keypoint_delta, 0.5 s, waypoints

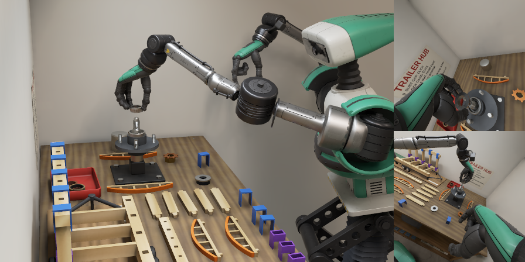R 168 415 1800, 6 97 -25, -97 -1 -25, 36, tips 15 11 125, 15 82 126, 7 44 74, -10 40 66, -22 39 59. L -170 457 1648, 1 100 0, 85 -1 -53, 37, tips 15 -20 124, 21 -73 126, 4 -71 126, -12 -66 121, -27 -68 109. Base. Camera 1541, 1 31 95, 100 -2 0

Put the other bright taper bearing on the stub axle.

R500500500505500501496500499t500500500i500500500m500500500r500500500l500500499 L498532499487500508512500492t501485497i500509498m500505499r500500500l500499500 B500500500
